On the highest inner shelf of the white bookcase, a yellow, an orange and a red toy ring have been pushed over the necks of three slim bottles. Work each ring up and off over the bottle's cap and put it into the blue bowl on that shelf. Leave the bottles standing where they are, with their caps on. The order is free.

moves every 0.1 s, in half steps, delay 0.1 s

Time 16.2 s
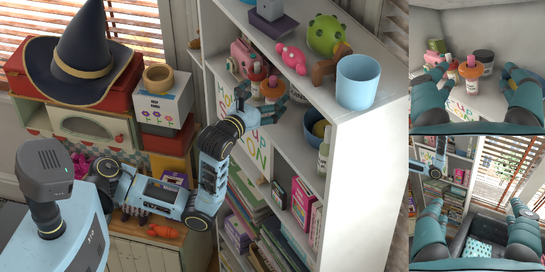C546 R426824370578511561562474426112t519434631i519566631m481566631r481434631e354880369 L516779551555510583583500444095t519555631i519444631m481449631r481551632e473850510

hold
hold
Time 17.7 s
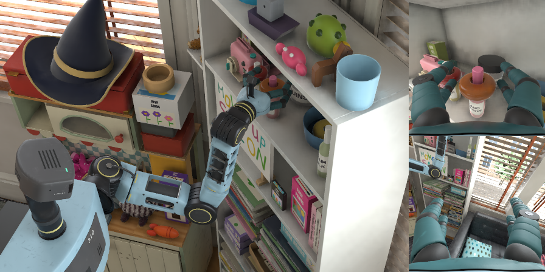C546 R426824370578511561562474426112t519434631i519566631m481566631r481434631e354880369 L522780564554509584584500446081t519549631i519451631m481451632r481549631e475851516

hold
Lm500512501r500486501
hold
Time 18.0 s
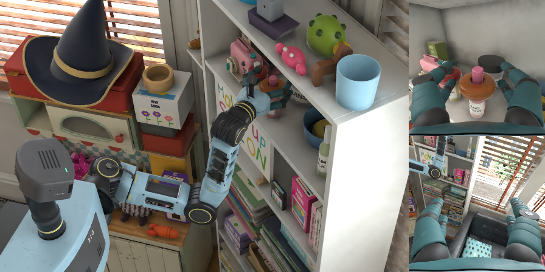C546 R426824370578511561562474426112t519434631i519566631m481566631r481434631e354880369 L523780564554509584584500446081t519549631i519451631m481452632r481548631e475851516

Lm500510500r500488500
Lm500507499r500490499
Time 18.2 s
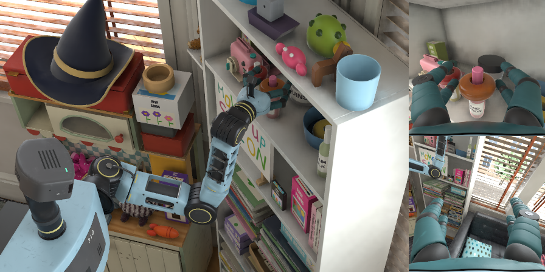C546 R426824370578511561562474426112t519434631i519566631m481566631r481434631e354880369 L523780564554509584584500446081t519549631i519451631m481459632r481540632e475851516

Lm500508499r500489499
hold
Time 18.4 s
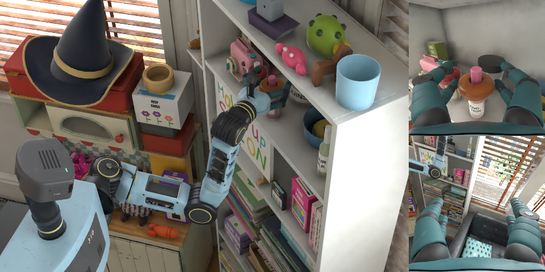C546 R426824370578511561562474426112t519434631i519566631m481566631r481434631e354880369 L523780564554509584584500446081t519549631i519451631m481459632r481539632e475851516

Lm500509500
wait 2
L504490495
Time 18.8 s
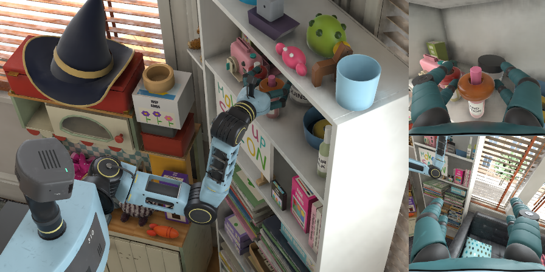C546 R426824370578511561562474426112t519434631i519566631m481566631r481434631e354880369 L523780564554509584584500446081t519549631i519451631m481459632r481539632e475851516

L504476495
L504462495
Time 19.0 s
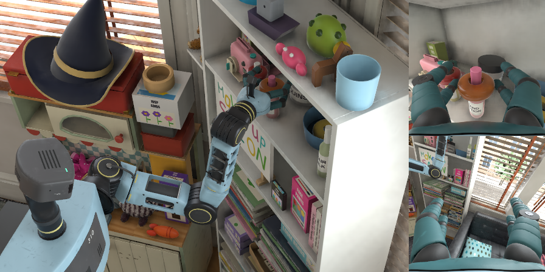C546 R426824370578511561562474426112t519434631i519566631m481566631r481434631e354880369 L523780564554509584584500446081t519549631i519451631m481459632r481539632e475849516

L501456495
L501454495
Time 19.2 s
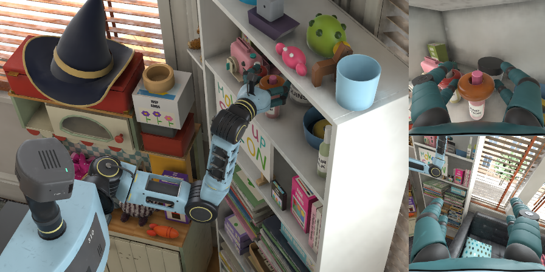C546 R426824370578511561562474426112t519434631i519566631m481566631r481434631e354880369 L523776564553509584584500446081t519549631i519451631m481459632r481539632e476846515

L501454495
L502456496
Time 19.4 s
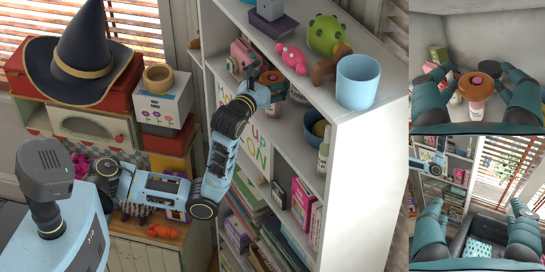C546 R426824370578511561562474426112t519434631i519566631m481566631r481434631e354880369 L523773564553509584584500446081t519549631i519451631m481459632r481538632e476842515

L504462495
L504474495
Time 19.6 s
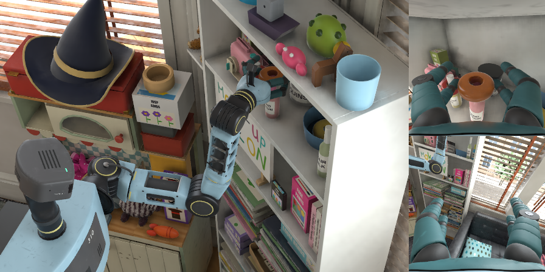C546 R426824370578511561562474426112t519434631i519566631m481566631r481434631e354880369 L523769564553509584584500446081t519549631i519451631m481459632r481538632e477839515

L502486496502502499500
hold
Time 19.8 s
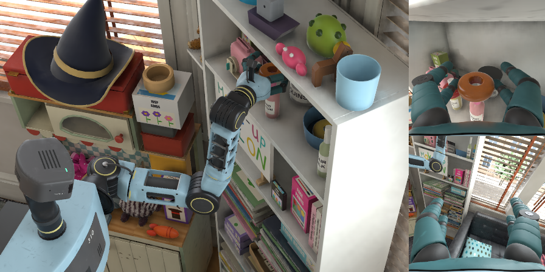C546 R426824370578511561562474426112t519434631i519566631m481566631r481434631e354880369 L523767564553509584584500446081t519549631i519451631m481459632r481538632e477837515

hold
hold
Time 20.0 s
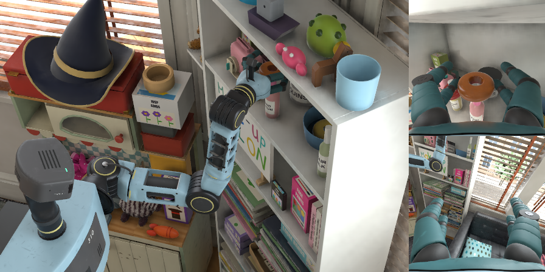C546 R426824370578511561562474426112t519434631i519566631m481566631r481434631e354880369 L522766564554509584584500446081t519549631i519451631m481459632r481538632e477838515

hold
L511500479498506501500
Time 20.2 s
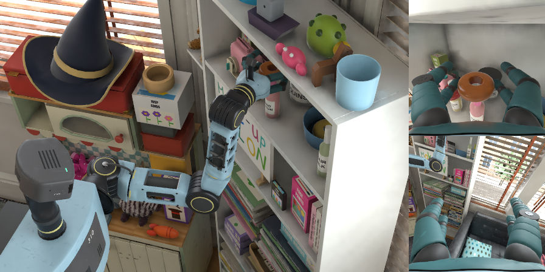C546 R426824370578511561562474426112t519434631i519566631m481566631r481434631e354880369 L522766564554509584584500446081t519549631i519451631m481459632r481538632e477838515

L518498464497512502500e502478503
L528500442495520503500
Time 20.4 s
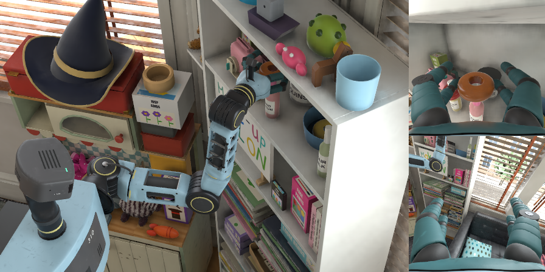C546 R426824370578511561562474426112t519434631i519566631m481566631r481434631e354880369 L523766563556510582583500444081t519549631i519451631m481459632r481538632e477837514

L535504430496526505500
L542518426494530506500
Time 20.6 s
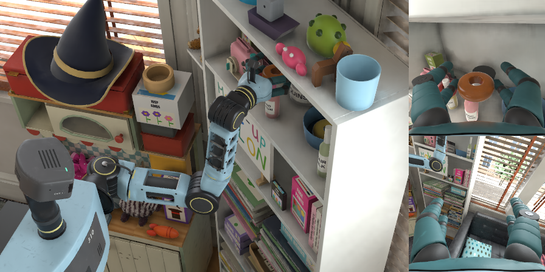C546 R426824370578511561562474426112t519434631i519566631m481566631r481434631e354880370 L526766558561511578579500439081t519549631i519451631m481459632r481538632e477836512

L547532430492532507500
L557552439492536510500
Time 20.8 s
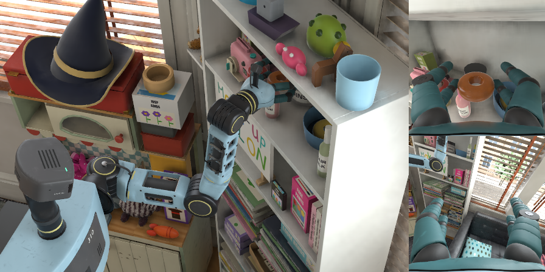C546 R426824370578511561562474426112t519434631i519566631m481566631r481434631e354880370 L529768552567514573574500432081t519549631i519451631m481459632r481538632e476837509

L567566449490538511500
L580574462489540516500
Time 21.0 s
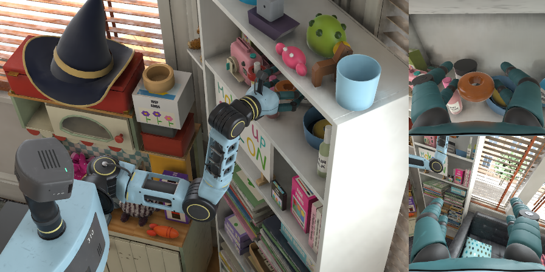C546 R426824370578511561562474426112t519434631i519566631m481566631r481434631e354880370 L534772548574517566566500425081t519549631i519451631m481459632r481538632e475839507

L592574471486540520500
L603572481485540523500
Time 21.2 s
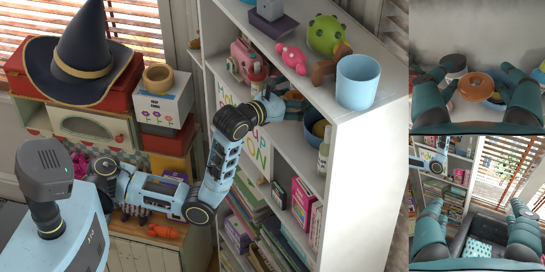C546 R426824370578511561562474426112t519434631i519566631m481566631r481434631e354880370 L541778545579523557558500419081t519549631i519451631m481459632r481538632e475840506

L609570489485540523500
L604564495487536522500
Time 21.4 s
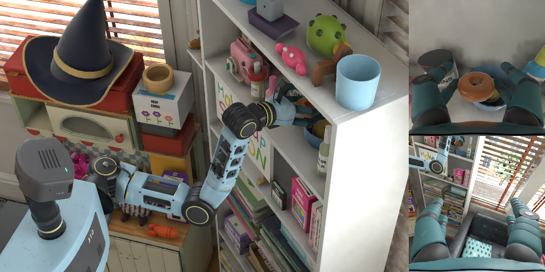C546 R426824370578511561562474426112t519434631i519566631m481566631r481434631e354880370 L549784544583530547549500413081t519549631i519451631m481459632r481538632e475839507

L594558498489532521500
L574548500491526517500
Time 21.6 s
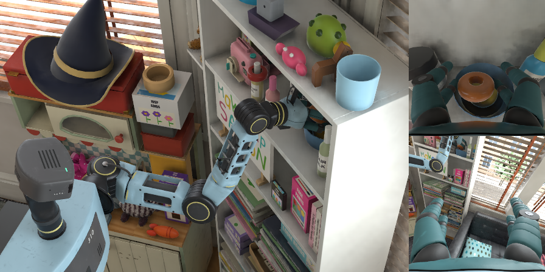C546 R426824370578511561562474426112t519434631i519566631m481566631r481434631e354880370 L557789544585536538541500409081t519549631i519451631m481459632r481538632e476837508

L557536501494520513500
L539526500496514509500
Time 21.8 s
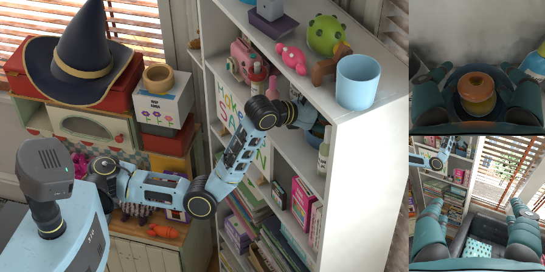C546 R426824370578511561562474426112t519434631i519566631m481566631r481434631e354880370 L562792544585541532536500407081t519549631i519451631m481459632r481538632e476835510

L530518499497510506500
L518512499499506505500
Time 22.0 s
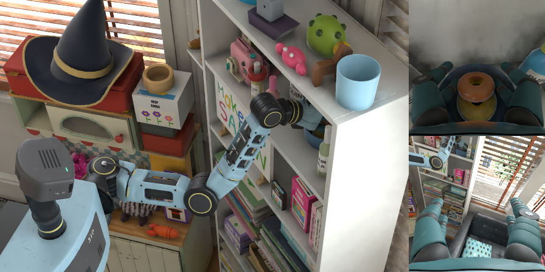C546 R426824370578511561562474426112t519434631i519566631m481566631r481434631e354880370 L565794545585543529532500405081t519549631i519451631m481459632r481538632e476834511

hold
hold
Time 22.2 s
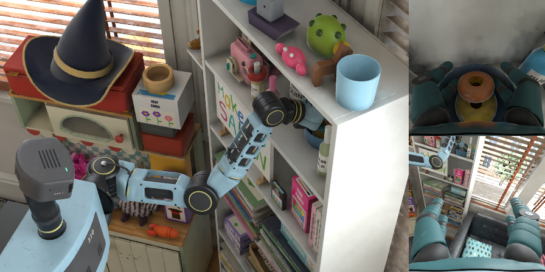C546 R426824370578511561562474426112t519434631i519566631m481566631r481434631e354880370 L565794545585544528531500405081t519549631i519451631m481459632r481538632e477833511

hold
hold
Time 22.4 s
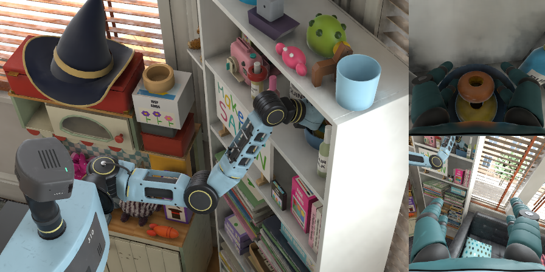C546 R426824370578511561562474426112t519434631i519566631m481566631r481434631e354880370 L565794545585544528531500405081t519549631i519451631m481459632r481538632e477833511

Lm500492500r500511500
Lm500489499r500514499
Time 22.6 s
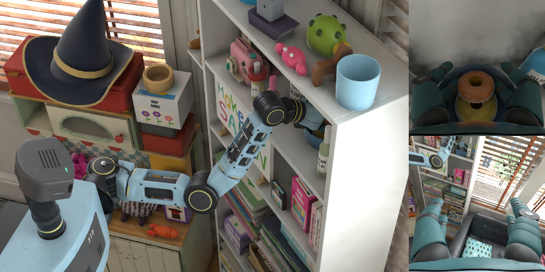C546 R426824370578511561562474426112t519434631i519566631m481566631r481434631e354880370 L565794545585544528531500405081t519549631i519451631m481459632r481540632e477833511

Lm500488499r500514499
Lm500496499r500505499
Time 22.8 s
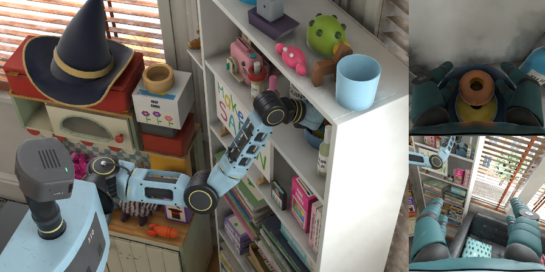C546 R426824370578511561562474426112t519434631i519566631m481566631r481434631e354880370 L566795545585544528531500405081t519549631i519451631m481451632r481549631e477833511

Lm500502500r500498500
Lm500505499r500495500
hold
L504504495m500502500r500498500
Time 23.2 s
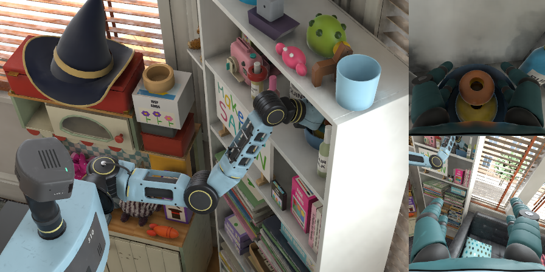C546 R426824370578511561562474426112t519434631i519566631m481566631r481434631e354880370 L565795545585544528531500405081t519549631i519451631m481455631r481546631e477833511

hold
Lm500499500
hold
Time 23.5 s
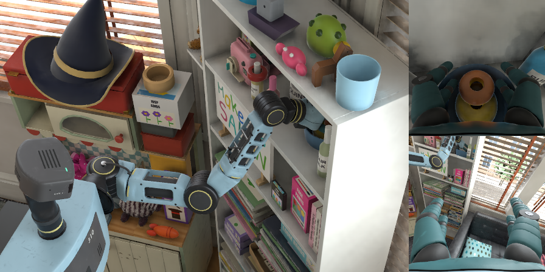C546 R426824370578511561562474426112t519434631i519566631m481566631r481434631e354880370 L566795545585544528531500405081t519549631i519451631m481455631r481545631e477833511

L502502496
Lr500501500
hold
L502502496
L494496494502498499500
L483492491501496497500
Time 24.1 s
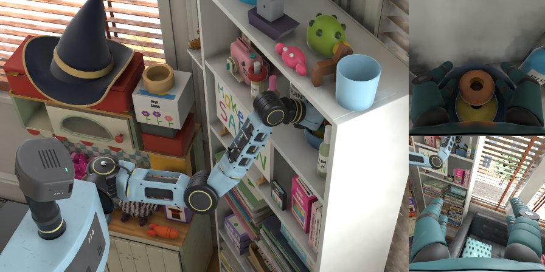C546 R426824370578511561562474426112t519434631i519566631m481566631r481434631e354880370 L565795545585544528531500405081t519549631i519451631m481455631r481546631e477833511

L472486488501494497500
L462480487501494497500
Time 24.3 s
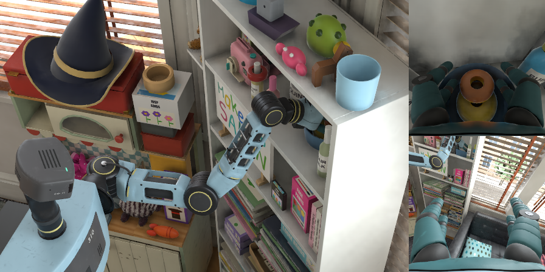C546 R426824370578511561562474426112t519434631i519566631m481566631r481434631e354880370 L563793544585543529533500405081t519549631i519451631m481455631r481546631e476834510

L450474486502492496500
L438472486504490495500
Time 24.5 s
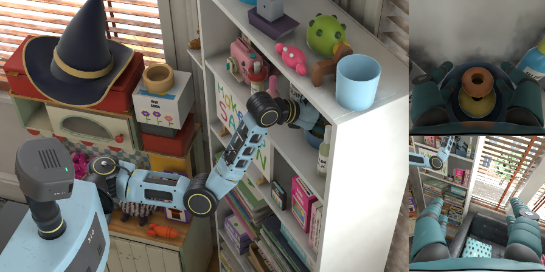C546 R426824370578511561562474426112t519434631i519566631m481566631r481434631e354880370 L559791544585542531534500406081t519549631i519451631m481455631r481546631e476835509

L425470484503486494500e499508498
L415470485503484494500
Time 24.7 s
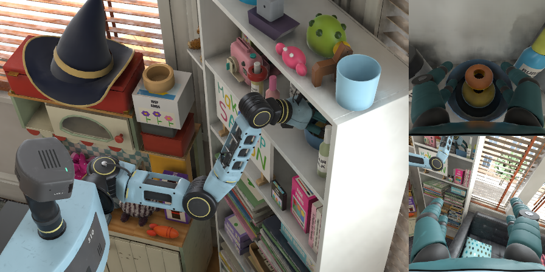C546 R426824370578511561562474426112t519434631i519566631m481566631r481434631e354880369 L552788543585539535538500408081t519549631i519451631m481454631r481546631e475836507

L398472488505482492500
L383472495504480491500
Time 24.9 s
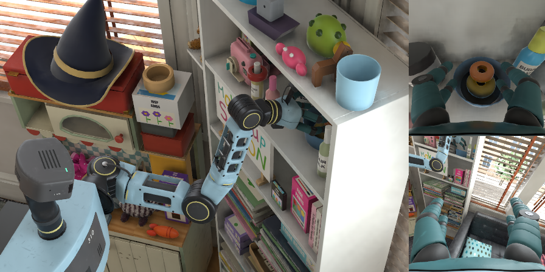C546 R426824370578511561562474426112t519434631i519566631m481566631r481434631e354880369 L546786542584538538541500409081t519549631i519451631m481454631r481546631e475838506

L373476505506480490500
L371478521506478490500e495500484
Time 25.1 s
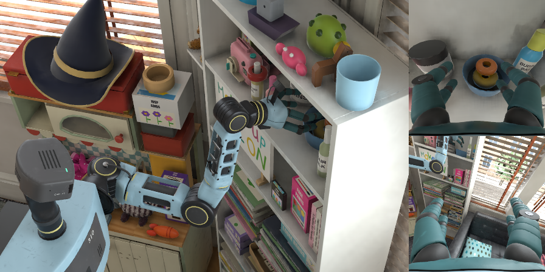C546 R426824370578511562562474426112t519434631i519566631m481566631r481434631e354880369 L536784542584534543546500411081t519549631i519451631m481454631r481546631e474841505

L378482542507478491500e494486478
L389486563506478494500e498476485
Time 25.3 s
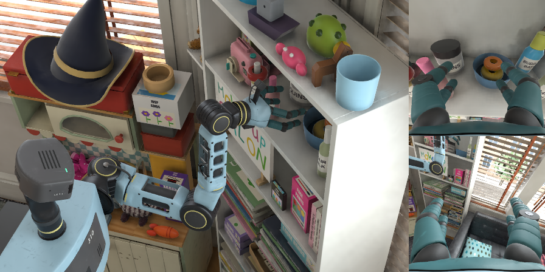C546 R426824370578511561562474426112t519434631i519566631m481566631r481434631e354880369 L526782545582531548550499414081t519549631i519451631m481454631r481546631e473842502

L402488586506480494500e502462496
L414490602504480495500e511458514
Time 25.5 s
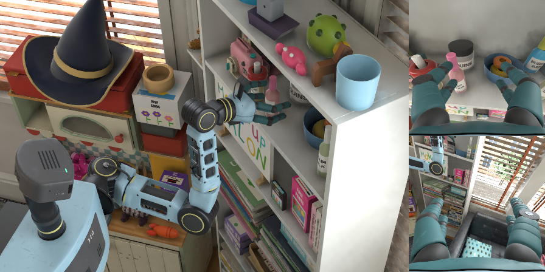C546 R426824370578511562562474426112t519434631i519566631m481566631r481434631e354880369 L517780551580528552555500416081t519549631i519451631m481454631r481546631e473841500

L429492607504482495500e518458534
L439494606504484495500
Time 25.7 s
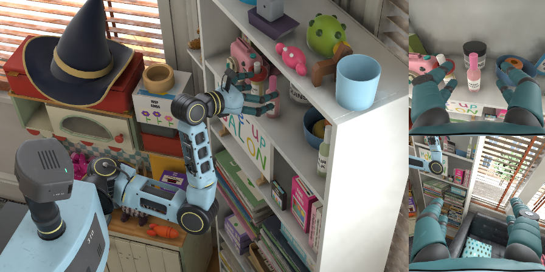C546 R426824370578511562562474426112t519434631i519566631m481566631r481434631e354880369 L511779560578527556558499419081t519549631i519451631m481454631r481546631e473839501

L457496588505486497500
L469496565503490498500
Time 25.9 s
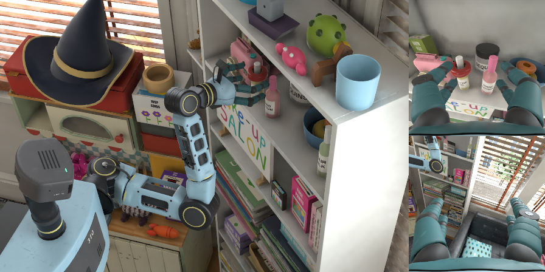C546 R426824370578511561562474426112t519434631i519566631m481566631r481434631e354880369 L506779569577525559561499421081t519549631i519451631m481454631r481546631e474838504

L484498535
L493500516
